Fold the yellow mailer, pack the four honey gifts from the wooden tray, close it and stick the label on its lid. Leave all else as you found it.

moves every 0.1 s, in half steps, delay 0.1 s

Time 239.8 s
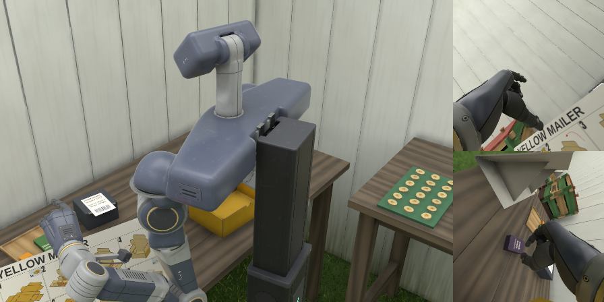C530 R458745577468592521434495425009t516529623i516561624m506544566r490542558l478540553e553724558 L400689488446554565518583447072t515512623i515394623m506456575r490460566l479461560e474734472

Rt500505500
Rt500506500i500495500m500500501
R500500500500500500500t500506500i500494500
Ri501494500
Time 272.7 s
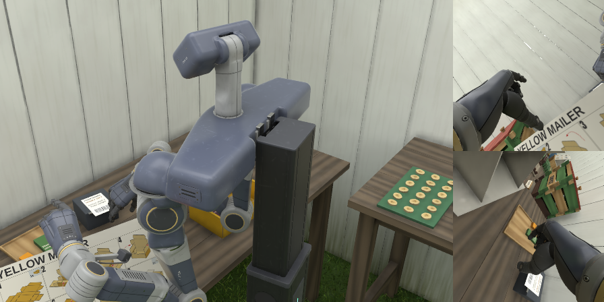C530 R417738563474593526430501429039t515509624i515584625m506543574r490540566l479539560e510734559 L400690488446554565518583447072t515512623i515394623m506456575r490460566l479461560e474734472

R375500476500498502500
R374510490e403466486
R373518504
R373524512
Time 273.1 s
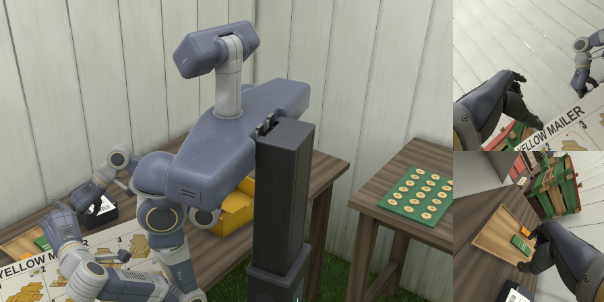C530 R388739559474593526430501428039t515509624i515584625m506543574r490540566l479539560e486728556 L400690487446554565518583447072t515512623i515394623m506456575r490460566l479461560e474734472

R379530516
R401554514500498502500
R429580512
R465566508
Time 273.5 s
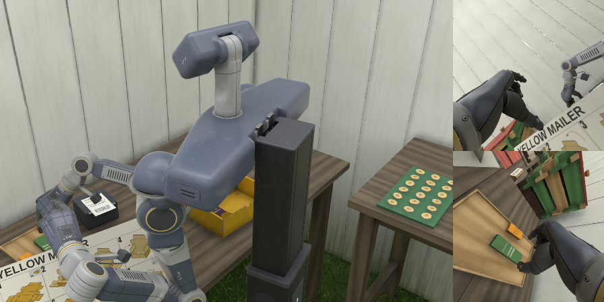C530 R364748561474593527431501428039t515509624i515584625m506543574r490540566l479539560e468717557 L400690487446554565518583447072t515512623i515394623m506456575r490460566l479461560e474734472

R494534506
R504514504
hold
hold
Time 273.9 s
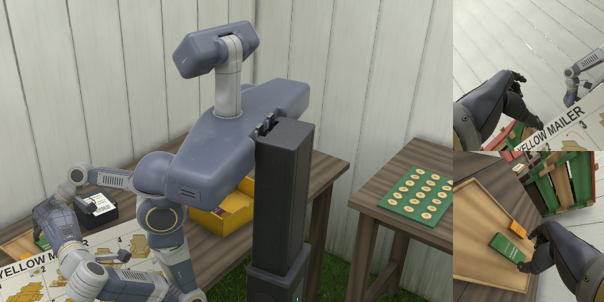C530 R361755562473593526431501428039t515509624i515584625m506543574r490540566l479539560e465715559 L400689487446554565518583447072t515512623i515394623m506456575r490460566l479461560e474734472

hold
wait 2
R504498500
R506498500
hold
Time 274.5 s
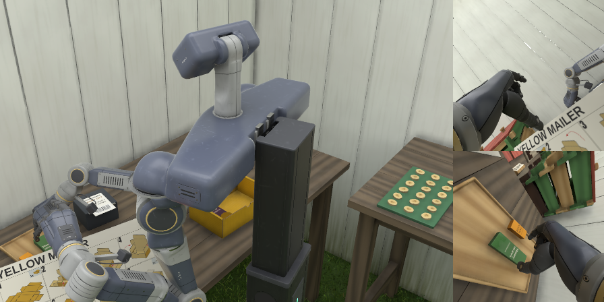C530 R361755562473593526431500428039t515509624i515584625m506543574r490540566l479539560e466716559 L400690487446554565518583447072t515512623i515394623m506456575r490460566l479461560e474734472

hold
hold
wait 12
R495508510
R489518517
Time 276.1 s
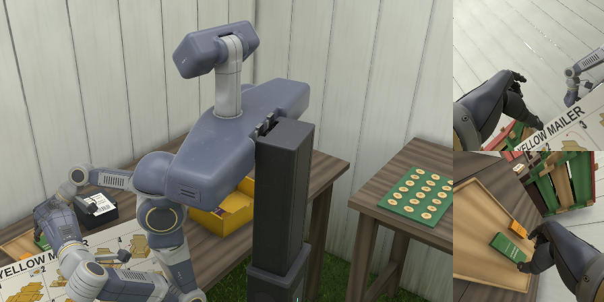C530 R361755562473593526431500428039t515509624i515584625m506543574r490540566l479539560e466716559 L400690487446554565518583447072t515512623i515394623m506456575r490460566l479461560e474734472

R493532514
R500542504
R504546500
R502544500
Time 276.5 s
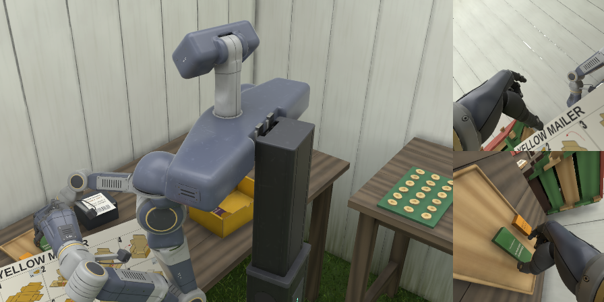C530 R359764564473593526431501428039t515509624i515584625m506543574r490540566l479539560e465715560 L400690487446554565518583447072t515512623i515394623m506456575r490460566l479461560e474734472

R502534500
R502520500
R504510500
hold
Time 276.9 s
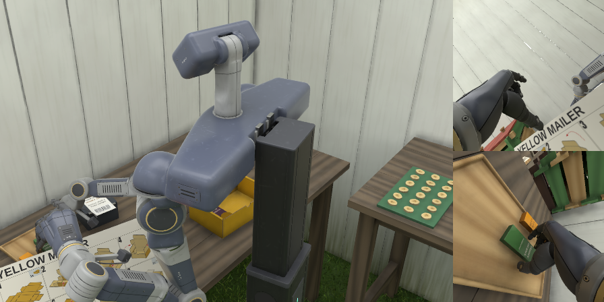C530 R359770564473593526431500428039t515509624i515584625m506543574r490540566l479539560e465715561 L400690487446554565518583447072t515512623i515394623m506456575r490460566l479461560e474734472

hold
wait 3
R500496500
hold
hold
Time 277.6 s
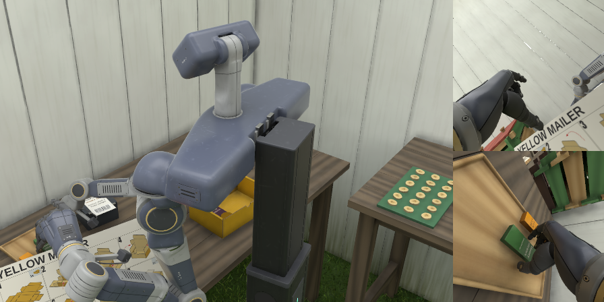C530 R359770564473593526431500428039t515509624i515584625m506543574r490540566l479539560e465715561 L400690487446554565518583447072t515512623i515394623m506456575r490460566l479461560e474734472

hold
Rt500505500i500495500
hold
Ri500495500
Rt500504500i500495500
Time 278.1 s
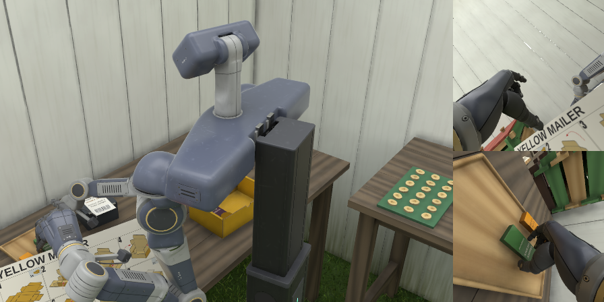C530 R359770564473593526431500428033t515513624i515580625m506543574r490540566l479539560e464715561 L400690487446554565518583447072t515512623i515394623m506456575r490460566l479461560e474734472

Ri500495500
Rt500504500i500495500
Rt500504500i500495500
Rt500504500i500495500
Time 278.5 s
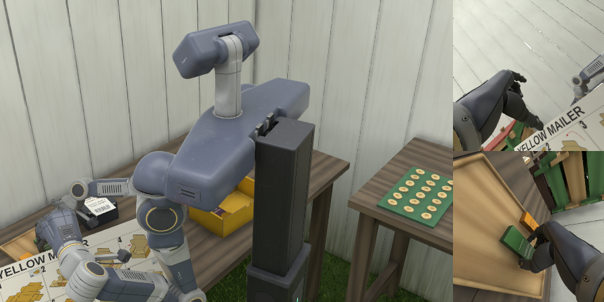C530 R359770564473593526431500428027t515517624i515575626m506543574r490540566l479539560e464715561 L400690487446554565518583447072t515512623i515394623m506456575r490460566l479461560e474734472

Rt500501500i500499500
Rt500504499i500495499
Rt501509499i501490498m500500497r500500497l500500498
Rt501513498i502487497
R502490500m500500497r500500497l501500497
R502474500t500514498i501487497m500500497r500500497
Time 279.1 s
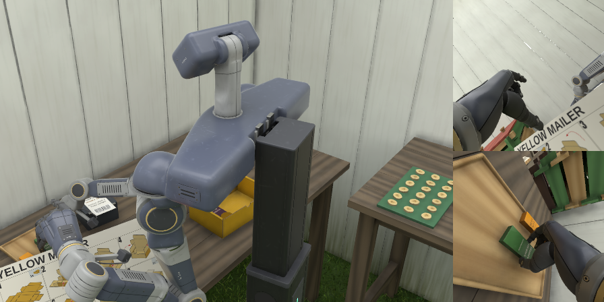C530 R359770564473593526431500428023t515519624i516571625m506543571r490540563l479539558e464715561 L400690487446554565518583447072t515512623i515394623m506456575r490460566l479461560e474734472

R506446498m500500497l501501498
R516410499m500500497r500500497l500500498e507504488
R542402499e523518485
R584434497t502513497m500500497r500500497l500500498e557544488
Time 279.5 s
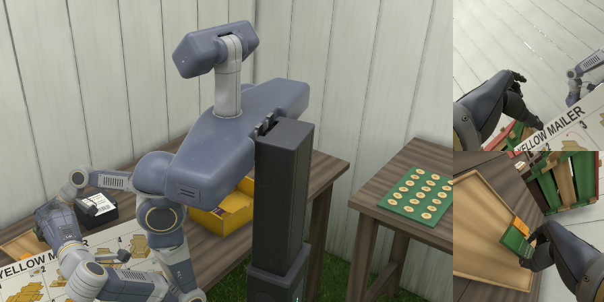C530 R361756564473592526431500428023t515519624i515571625m506544568r490540560l479540555e466716559 L400689487446554565518583447072t515512623i515394623m506456575r490460566l479461560e474734472

R617470495
R627486494m500500497r500501498l500501498
R629494494
R631496494
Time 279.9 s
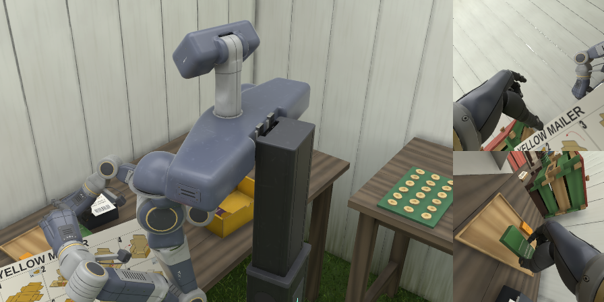C530 R386749563472592526431500428023t516519624i515571625m506544564r491541558l479540553e483727557 L400689487447554565518583447072t515512623i515394623m506456575r490460566l479461560e474734472

R629496494t500513498m500501499r499501499l500501499
R629496494498502498500
R631496494
R630496500r500501499
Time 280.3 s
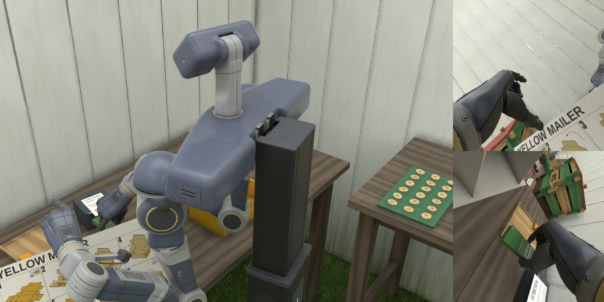C530 R414748561473593526430499429023t516519624i515571625m506544563r490542557l478542552e507734559 L400690487447554565518583447072t515512623i515394623m506456575r490460566l479461560e474734472

R628496510
R622496530
R617494545e618468499
R615494555
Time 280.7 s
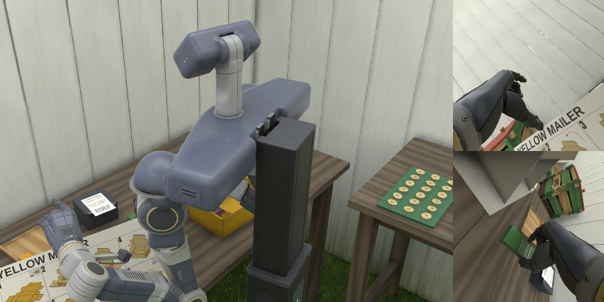C530 R441747566473593526430499428023t515519624i515571625m506545563r490542556l478542551e535732561 L400689488446554565518583447072t515512623i515394623m506456575r490460566l479461560e474734472

R614494559
R614494561
R612492561
R612492561
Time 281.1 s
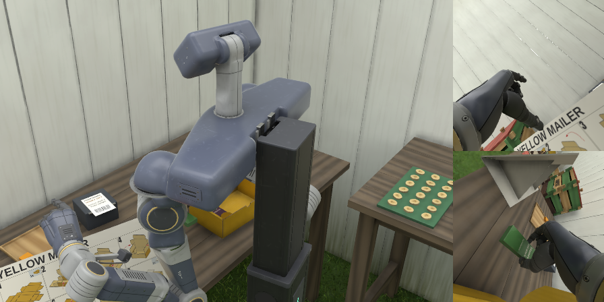C530 R465745579473593526430499428023t515519624i515571625m506545563r490542556l478542551e558721556 L400689488446554565518583447072t515512623i515394623m506456575r490460566l479461560e474734472

R610494567
R605494575t499513498
R597494584
R584494595
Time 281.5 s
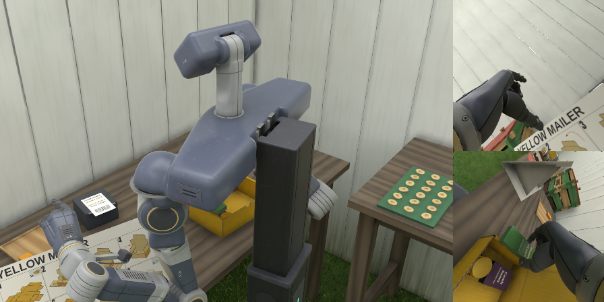C530 R489743594473593526430500428023t515519624i515571625m506545563r490542556l478542551e567713547 L400689487446553565518583447072t515512623i515394623m506456575r490460566l479461560e474734472

R576504601
R570526599500502500500
R557534578
R534522540
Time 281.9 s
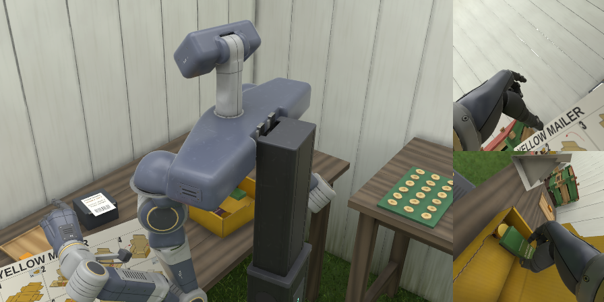C530 R504746615473593525430499429023t514519624i515571625m506545563r490542556l478542551e568713557 L400689488446554565518583447072t515512623i515394623m506456575r490460566l479461560e474734472

R513510513
hold
hold
hold
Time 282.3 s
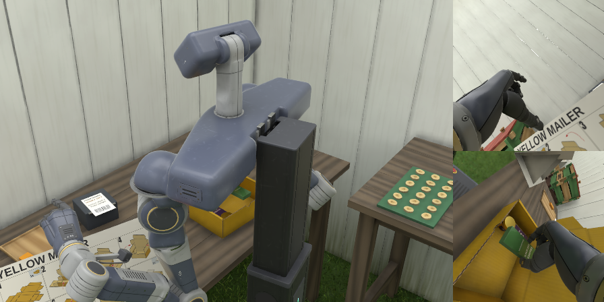C530 R507749618473593526430499429023t514519624i515571625m506545563r490542556l478542551e568713559 L400689488446554565518583447072t515512623i515394623m506456575r490460566l479461560e474734472

hold
Rt502514498
hold
R500500498
hold
